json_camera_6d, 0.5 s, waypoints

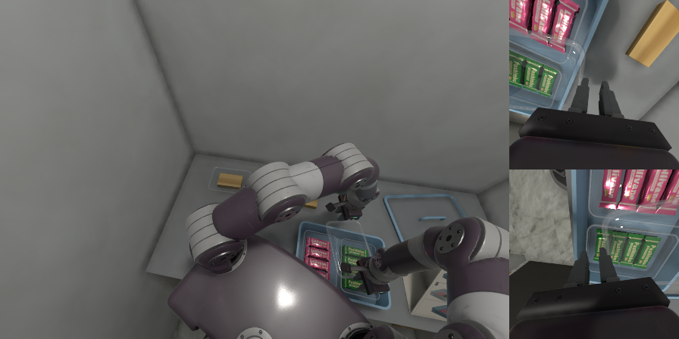R 359 386 711, 1 66 75, -5 -75 66, 22. L 346 184 847, 0 54 84, -5 -84 54, 22. Base. Camera 938, 0 -56 -83
{"right": {"position": [0.359, 0.386, 0.711], "rotation": [-0.999, 0.047, -0.023, -0.050, -0.747, 0.663], "gripper": 0.022}, "left": {"position": [0.346, 0.184, 0.847], "rotation": [-0.999, 0.042, -0.030, -0.051, -0.843, 0.535], "gripper": 0.022}, "base": [0.000, 0.000, 0.000]}

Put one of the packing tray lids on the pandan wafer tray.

{"right": {"position": [0.352, 0.432, 0.699], "rotation": [-0.975, -0.176, 0.133, 0.219, -0.701, 0.678], "gripper": 0.024}, "left": {"position": [0.401, 0.245, 0.828], "rotation": [-0.974, -0.181, 0.135, 0.225, -0.813, 0.538], "gripper": 0.024}, "base": [0.000, 0.000, 0.000]}
